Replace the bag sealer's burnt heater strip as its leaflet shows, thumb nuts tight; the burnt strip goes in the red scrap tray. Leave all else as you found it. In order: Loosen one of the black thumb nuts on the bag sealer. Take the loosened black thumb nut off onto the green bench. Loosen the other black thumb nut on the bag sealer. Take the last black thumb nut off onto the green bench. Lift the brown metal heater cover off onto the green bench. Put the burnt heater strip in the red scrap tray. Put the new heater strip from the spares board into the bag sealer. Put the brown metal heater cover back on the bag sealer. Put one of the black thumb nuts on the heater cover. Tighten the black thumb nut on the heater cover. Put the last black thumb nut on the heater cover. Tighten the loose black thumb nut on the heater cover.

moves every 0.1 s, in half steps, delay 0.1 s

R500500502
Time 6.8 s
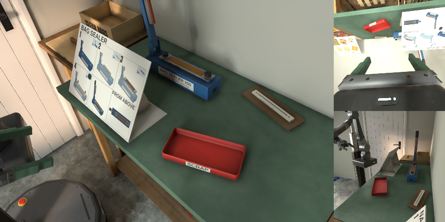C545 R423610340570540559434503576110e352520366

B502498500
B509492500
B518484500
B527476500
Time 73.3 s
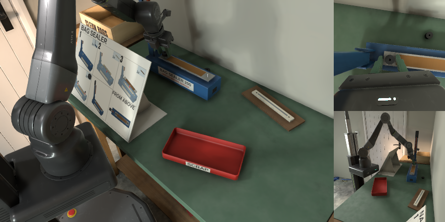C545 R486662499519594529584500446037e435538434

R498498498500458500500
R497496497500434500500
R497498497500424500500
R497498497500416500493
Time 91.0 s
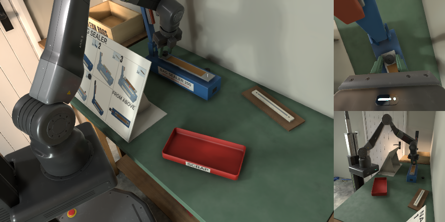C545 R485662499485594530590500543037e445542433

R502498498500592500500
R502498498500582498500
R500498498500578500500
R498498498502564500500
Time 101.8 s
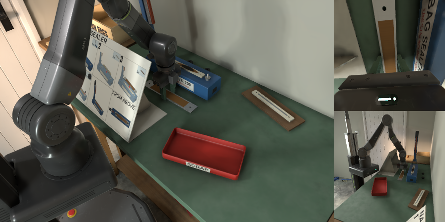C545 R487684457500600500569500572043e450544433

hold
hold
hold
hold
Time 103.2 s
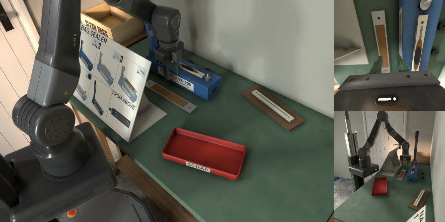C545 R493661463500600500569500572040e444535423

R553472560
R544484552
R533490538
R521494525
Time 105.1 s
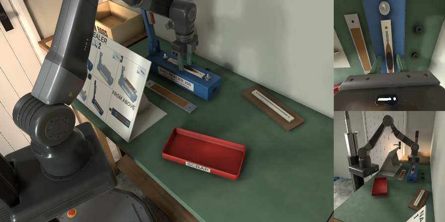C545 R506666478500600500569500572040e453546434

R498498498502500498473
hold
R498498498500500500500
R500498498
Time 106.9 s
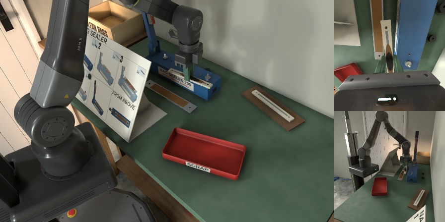C545 R509660449500600501560499580021e452536417

R510516398500490500500
R508516397500490500500
R508518397498490500500
R510518398498490500500
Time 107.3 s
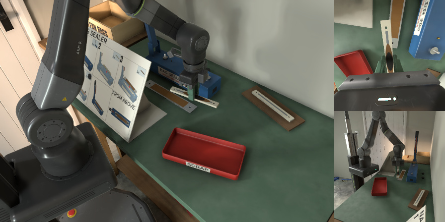C545 R511664427500600501554500584021e456534408

R510518398500490500500
R509518400500490498500
R507518399498490498500
R509516402498490500500
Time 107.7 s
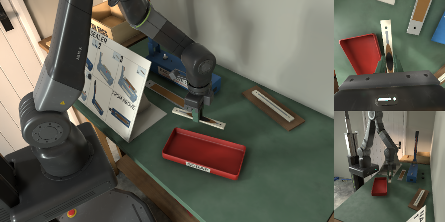C545 R514669405500600501547499588021e461534398

R509514410498492500500
R506512424498492500500
R503510446500494500500
R502506464500496500500
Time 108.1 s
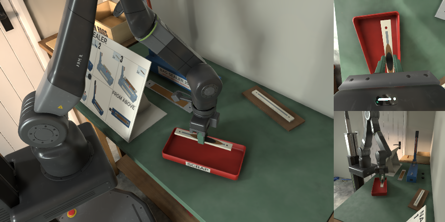C545 R516672386500600500541500591021e467535389

R500500482
hold
hold
hold
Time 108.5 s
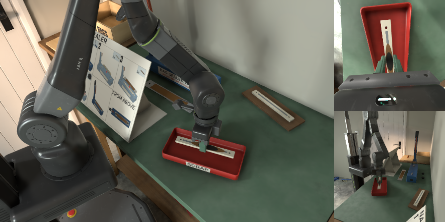C545 R516673380500600500539500592021e468535387

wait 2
R498500502
hold
R498498502
hold
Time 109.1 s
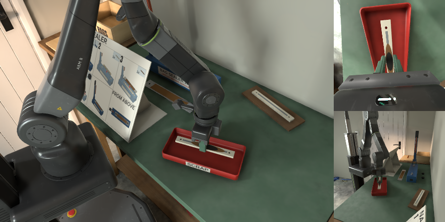C545 R516673381500600500539500592021e468535387

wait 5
R496516499
R496532499
R498536500
R498530500
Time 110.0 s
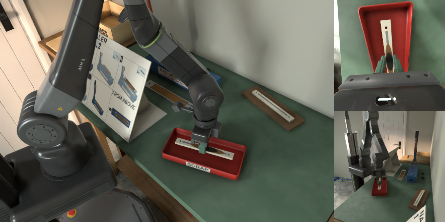C545 R516677381500600500539500592021e471537388

R498524500
R498518500
R498510500
hold
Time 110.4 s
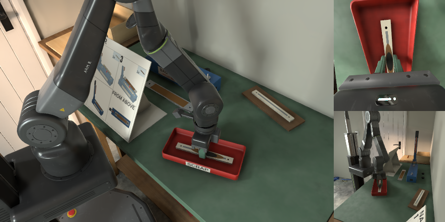C545 R516683381500600500539500592021e475541388

hold
R498498500
hold
hold
hold
R498498500500500500511
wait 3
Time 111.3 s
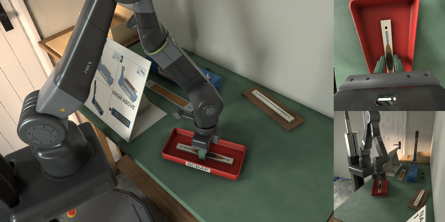C545 R516683381500600500539500592032e476541388

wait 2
R498480502
R499460504500502500508
R514444513500508500500
R533440528500514500500
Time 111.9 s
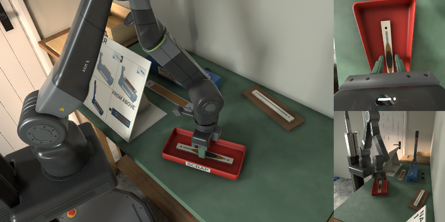C545 R516679381500600500540500592032e472539388

R558458545500518500500
R574482557500520500500
R581496562500520500500
R583498563500522500500
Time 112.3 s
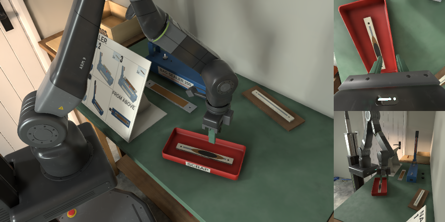C545 R528670390500600500551500586040e471538391

R581496562500522498500
R581496562500520498500
R581494562500520500500
R583496563500522500500
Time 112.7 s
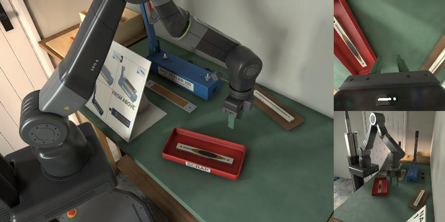C545 R546670403500600500564500577040e479547398

R581496562500522498500
R581496562500522498500
R581496562500522498500
R579496560502520498500
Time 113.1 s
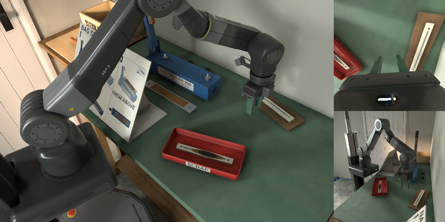C545 R564669417500600499576501565040e488559405

R572496554502518498500
R562496546500516500500
R544498534500512500500
R528498522500508498500
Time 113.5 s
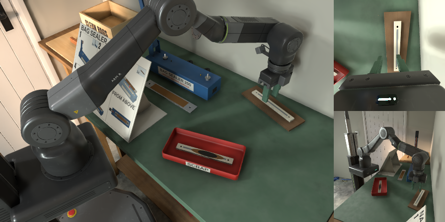C545 R580668429499600500584501554040e496575411

R512496511
hold
R498498500
hold
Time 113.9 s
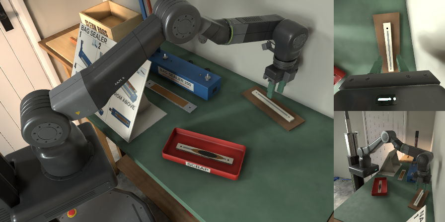C545 R584668432500600500586500551040e498580413

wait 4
R498522500
R500544500
R500554500
R498546500
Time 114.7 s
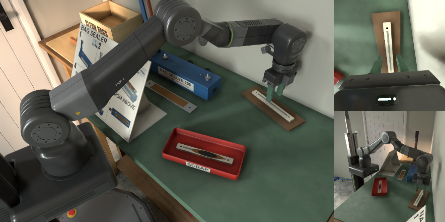C545 R585673432500600500586500551040e499582413

R497536497
R498524500
R498512500
hold
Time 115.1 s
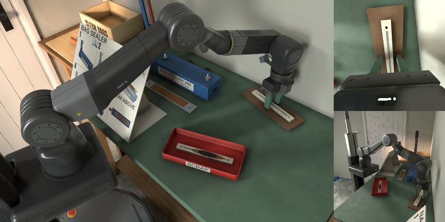C545 R585682432500600500586500551040e501586414

R498498500
hold
R498498500500500500473
hold
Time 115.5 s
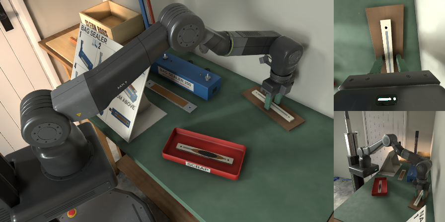C545 R585682432500600500586500551040e501587414

hold
hold
hold
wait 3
R496476501
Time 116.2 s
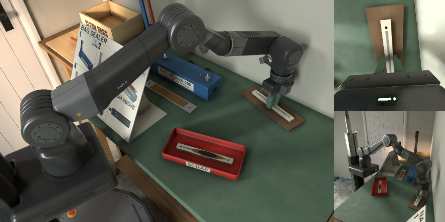C545 R585682432500600500586500551021e501587414

R489454506500498500500
R466438523500494500500
R442438541500492500500
R425452555500492500500
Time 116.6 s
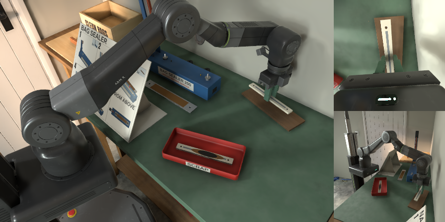C545 R580673435500600500585500553021e498580414

R415470562500492500500
R413478563500490500500
R411478563500490502500
R407480560500492502500
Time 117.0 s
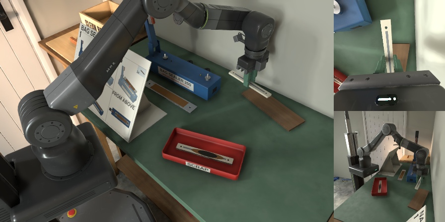C545 R562666449501600500581500559021e486565420

R408480558500492500500
R407480554502490500500
R405480551502490500500
R404480549500492500500
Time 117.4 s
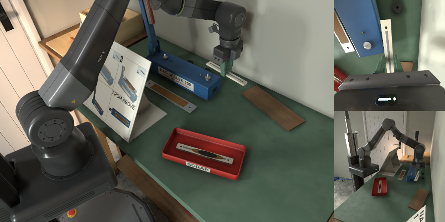C545 R542663461500600500577499564021e473555425

R402480547500492502500
R401482544500490502500
R401482542500490500500
R410484538500492500500
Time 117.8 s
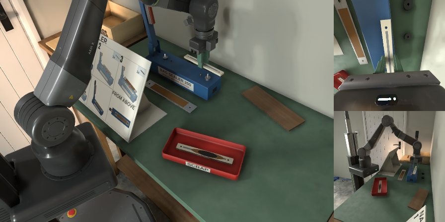C545 R521659472500600500572500569021e460547428

R423490533500494502500
R448506522502496502500
R471516510502496500500
R489512502
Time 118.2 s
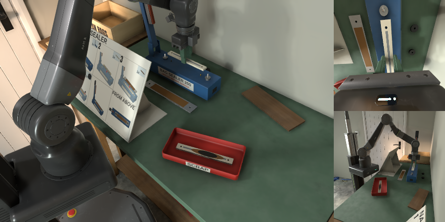C545 R507659478500600500569500572021e451543431

hold
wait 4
R501498496
hold
hold
